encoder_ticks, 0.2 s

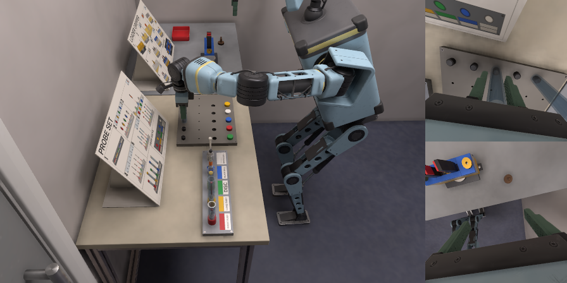R joints 23 110 20 113 115 -96 29, 380 -441 218, 0 0 -100, 0 -100 0, 110. L joints 126 24 -107 70 -77 80 -137, 618 176 50, 0 0 -100, 0 -100 0, 35. Torso joints 404. Base. Camera 516 1237 935, -1 -71 -70, -100 2 0
2314,3296,2277,3334,3351,952,2373,110,3486,2326,825,2845,1171,2961,494,35,404,0,0,2048

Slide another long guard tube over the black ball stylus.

2314,3296,2276,3334,3351,952,2373,110,3481,2326,824,2846,1168,2956,495,35,404,0,0,2048
